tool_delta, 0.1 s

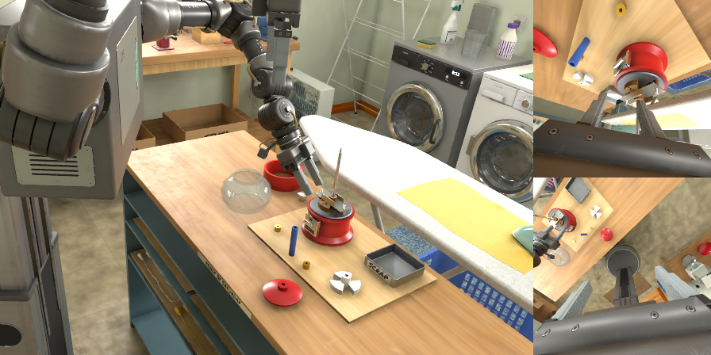R 35 249 824, 0 100 0, 7 0 -100, 110. L 177 668 1172, 53 80 -30, 49 0 87, 52. Base. Camera 828, 4 49 87, 100 -8 0

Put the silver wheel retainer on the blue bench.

R500500500 L496533502519491522503 B500500500
